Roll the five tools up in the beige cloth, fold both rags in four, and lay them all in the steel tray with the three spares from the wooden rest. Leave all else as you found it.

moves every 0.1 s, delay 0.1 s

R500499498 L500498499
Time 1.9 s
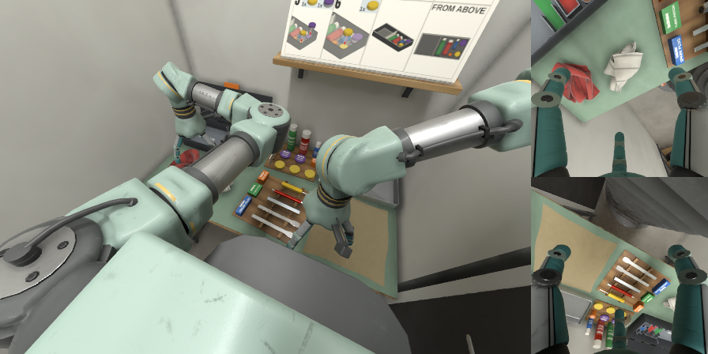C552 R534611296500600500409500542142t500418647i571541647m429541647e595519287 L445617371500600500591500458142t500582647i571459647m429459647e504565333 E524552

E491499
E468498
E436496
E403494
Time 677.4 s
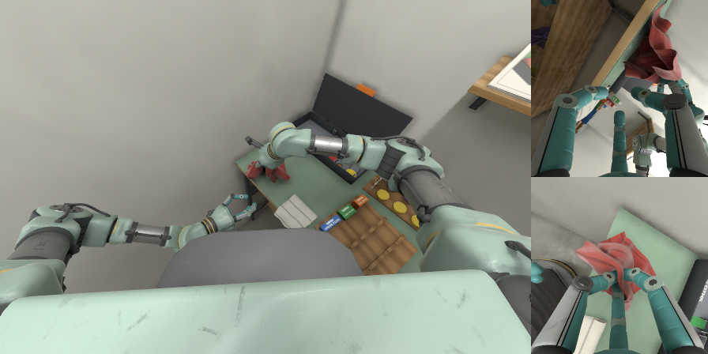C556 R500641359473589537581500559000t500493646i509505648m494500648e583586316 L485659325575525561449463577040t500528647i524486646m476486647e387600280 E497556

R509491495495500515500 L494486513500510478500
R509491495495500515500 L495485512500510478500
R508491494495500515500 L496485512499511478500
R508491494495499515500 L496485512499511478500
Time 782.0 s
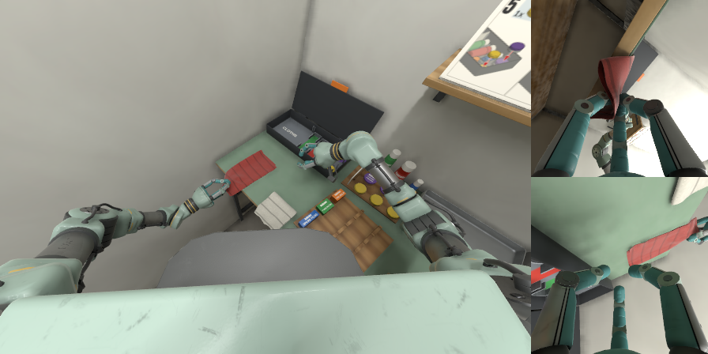C556 R538648368445575538420441500031t500476646i520512646m479512647e601615283 L458667354576501565443454568000t500506647i508493648m495497647e393606285 E497556

L500470497501500503500
L501470496501500503500
L501469496501500503500
L501468495
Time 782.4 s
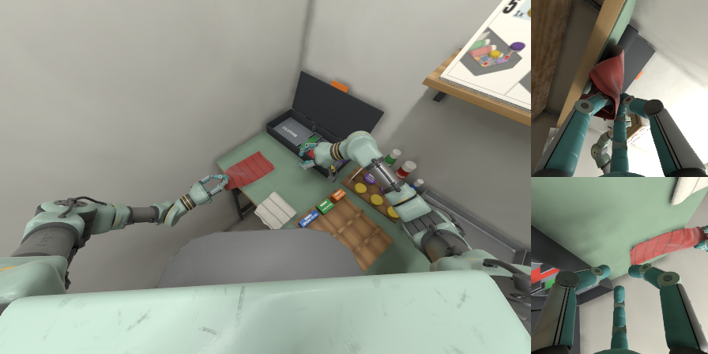C556 R538648368445575538420441500031t500476646i520512646m479512647e601615283 L458659354576503565444452568000t500506647i508493648m495497647e387600285 E497556

L500466495500499502500
L500465493
L500464492
L500463491500500501500
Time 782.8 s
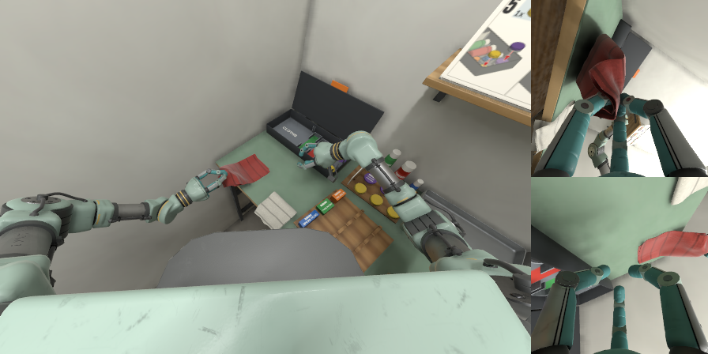C556 R538648368445575538420441500031t500476646i520512646m479512647e601615283 L458648352575505566445450567000t500506647i508493648m495497647e379591282 E497556

L500462491499500501500
L501463490
L501463490499499501500
L501464489e485478491
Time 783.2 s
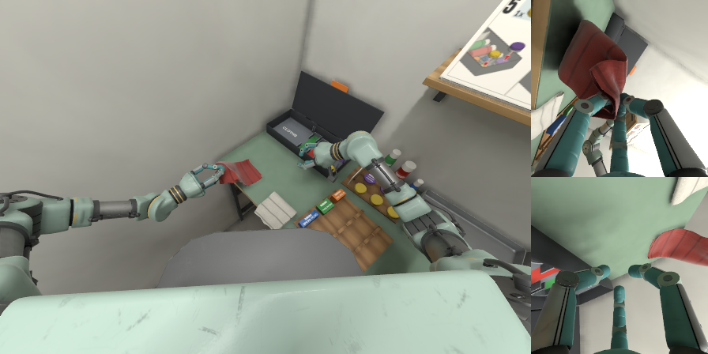C556 R538648368445575538420441500031t500476646i520512646m479512647e602615283 L458638350575506566445450567000t500506647i508493648m495497647e374585280 E497556

L501463488499499501500
L501462486
L502461485499500501500
L502462484
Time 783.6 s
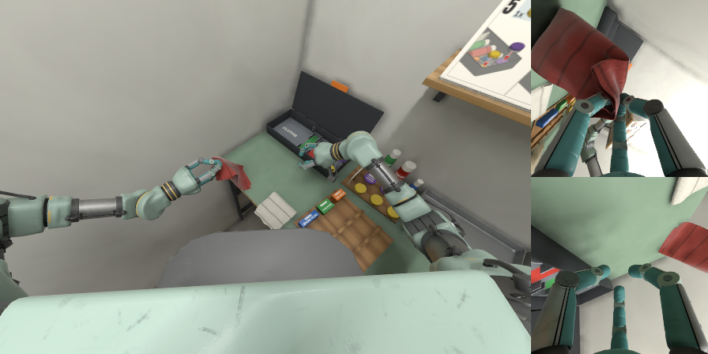C556 R538648368445575538420441500031t500476646i520512646m479512647e601615283 L458625346574508567445451567000t500506647i508493648m495497647e367576274 E497556

L503465485500500501500
L503472487500499501500
L504479489499499502500
L504488491498499502500
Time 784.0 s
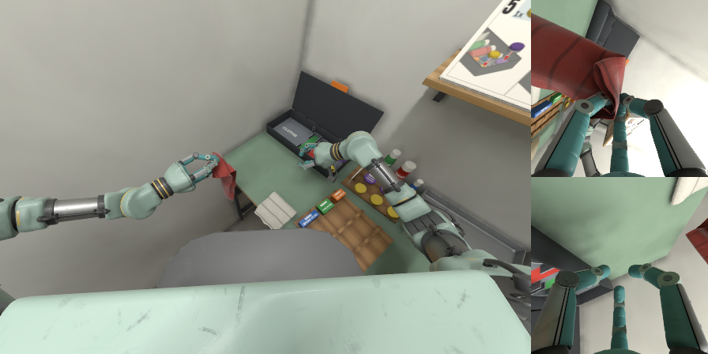C556 R538648368445575538420441500031t500476646i520512646m479512647e601615283 L459615342574509567445450567000t500506647i508493648m495497647e364573271 E497556

L504495493497500503500
L505502494496500504500
L505508494496501505500t500472480
L506513495496500505500
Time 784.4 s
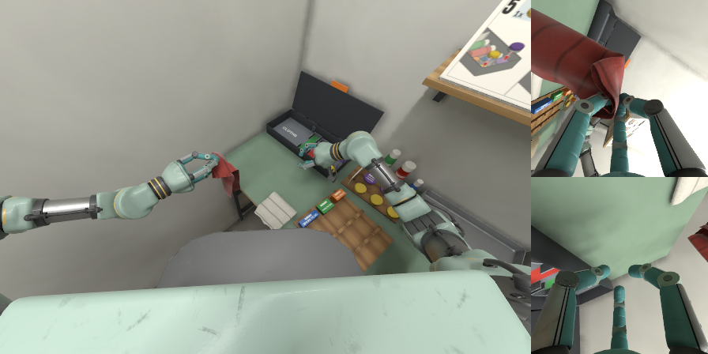C556 R538648369445575538420441500031t500476646i520512646m479512647e601615284 L460613340573514567446451569000t500506647i508493648m495497647e364570270 E497556

L505518496496500505500
L505524497496500504500e507504513
L505528498496500504500
L504521499497500503500
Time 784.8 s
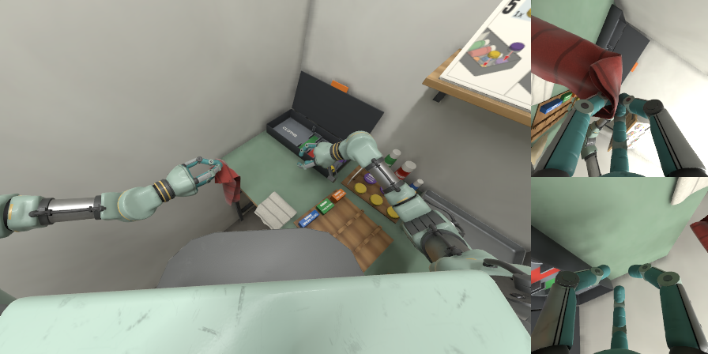C556 R538648368445575538420441500031t500476646i520512646m479512647e601615284 L461619339572520566449451571000t500506647i508493648m495497647e365571272 E497556

hold
hold
L501500498
hold
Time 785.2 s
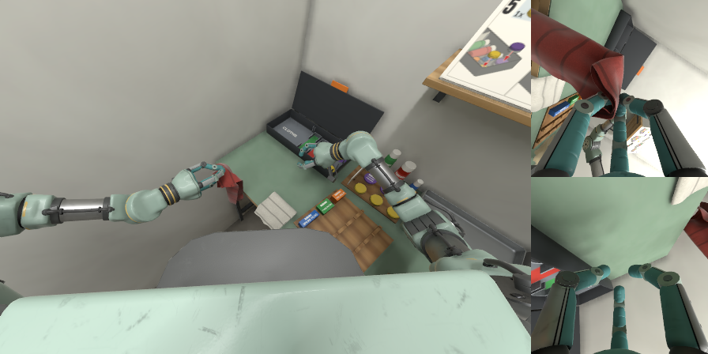C556 R538648368445575538420441500031t500476646i520512646m479512647e601615283 L462625339571524566450452572000t500506647i508493648m495497647e366572275 E497556

hold
hold
hold
hold
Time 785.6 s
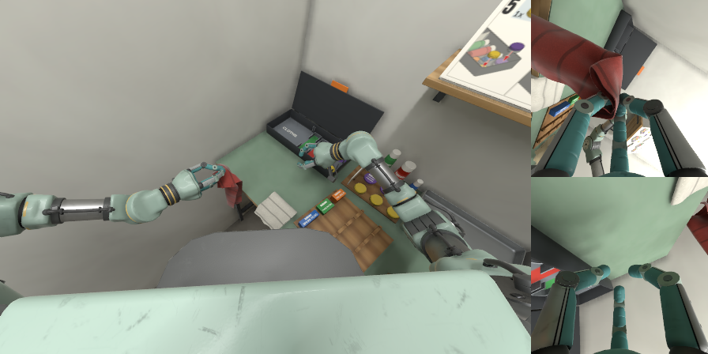C556 R538648368445575538420441500031t500476646i520512646m479512647e601615283 L462625339571524566450452572000t500506647i508493648m495497647e366573275 E497556

hold
hold
hold
hold
